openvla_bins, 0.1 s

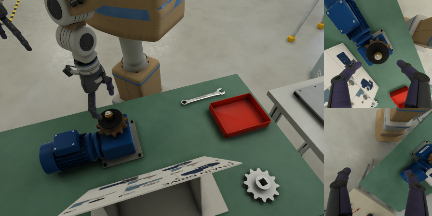R -505 -230 714, 6 63 77, 84 39 -38, 126, tips 0 -74 146, 0 74 147. L -182 -12 662, 6 63 78, 23 -77 60, 85, tips 0 54 146, 0 -47 147. Base. Camera 718, -6 -63 -77

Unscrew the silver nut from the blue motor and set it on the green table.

128 128 128 128 128 128 255 128 128 128 128 128 128 128 129 129 128 128 128 138 128 126 128 128 130 128 128 128 128
